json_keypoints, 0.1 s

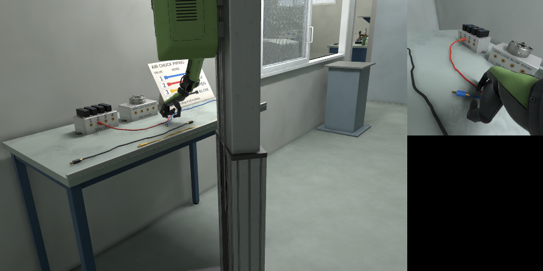R 83 -605 885, 9 37 -92, 92 -38 -6, 14, tips 17 27 106, 18 67 107, 6 44 74, -10 40 66. Base. Camera 146 1027 1343, -13 -94 -32, -99 15 -4
{"arm": {"points": [72.4, -649.9, 996.3, 68.0, -599.0, 886.4, 98.9, -611.8, 884.3], "thumb": [17.3, 26.8, 106.2], "index": [17.7, 67.1, 107.1], "middle": [6.5, 43.6, 74.2], "ring": [-9.8, 40.1, 65.9]}, "base": [0.0, 0.0, 0.000]}

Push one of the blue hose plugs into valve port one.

{"arm": {"points": [71.4, -649.7, 996.6, 67.2, -598.7, 886.7, 98.0, -611.5, 884.7], "thumb": [17.4, 26.7, 106.2], "middle": [6.5, 43.5, 73.4], "ring": [-9.8, 40.6, 65.1]}, "base": [-30.7, -0.8, 0.057]}
